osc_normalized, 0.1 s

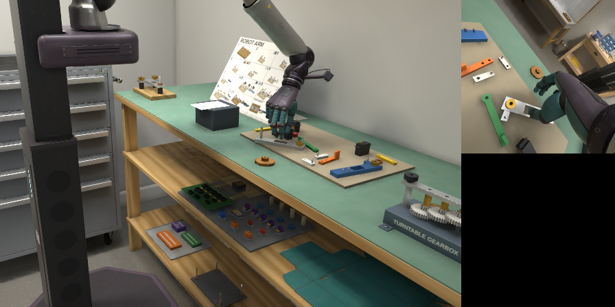R 513 -278 909, 0 0 -100, -92 -38 0, 37, tips 15 21 124, 23 73 126, 6 73 125, -10 40 66, -21 39 60. Base. Camera -306 -1202 1301, 53 77 -36, 83 -55 4

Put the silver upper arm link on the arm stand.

[0.025, 0.006, -0.005, -0.001, 0.000, 0.073, 0.23, 0.000, 0.000, 0.000, 0.000, 0.000, 0.000, 0.000, 0.000, 0.000, 0.000, 0.000, 0.000, 0.000, 0.000, 0.000, 0.000, 0.000, 0.000]
